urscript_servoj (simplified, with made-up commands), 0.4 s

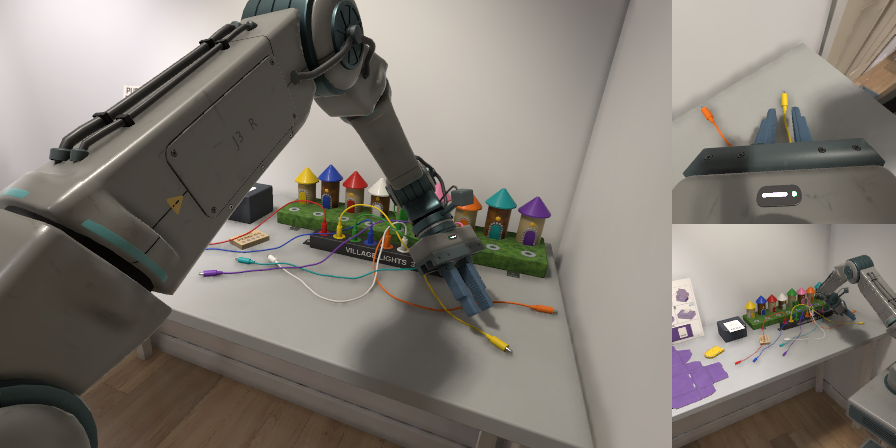R joints 12 55 -9 77 -38 76 -46, 528 -311 896, -53 -55 -65, -72 70 0, 22. Torso joints 510. Base. Camera -2 -196 1228, 90 19 -38, 22 -98 3
servoj([0.2174, 0.9650, -0.1563, 1.3500, -0.6565, 1.3341, -0.8065])
rq_move(205)
set_torso([0.510])
set_base([0.000, 0.000, 0.0000])

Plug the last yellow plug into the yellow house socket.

servoj([0.2508, 0.9757, -0.1720, 1.3986, -0.6672, 1.2695, -0.7892])
set_base([0.000, 0.000, -0.0001])
